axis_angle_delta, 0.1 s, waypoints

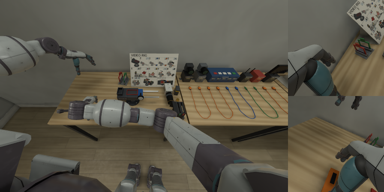R 383 446 79, -2 20 -98, 99 14 1, 119, tips 22 -14 152, 34 130 154, 9 130 155. L 658 555 228, 1 1 -100, -91 42 -1, 119, tips 21 14 152, 30 -130 154, 6 -130 154. Base. Head 8 54. Camera 101 10 718, 58 8 -81, 14 -99 0

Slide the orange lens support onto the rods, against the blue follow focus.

right position: -0.1 0.1 -1.0; rotation: 0.40 0.45 0.80 0.1; gripper: 11.2; thumb: 0.0 0.7 0.2; index: 0.0 -0.7 0.1; middle: 0.0 -0.5 0.0
left position: -0.1 -0.1 0.0; rotation: -0.66 -0.38 -0.65 0.5
base: 0.0 0.0 0.0
head: 0.2 -0.3
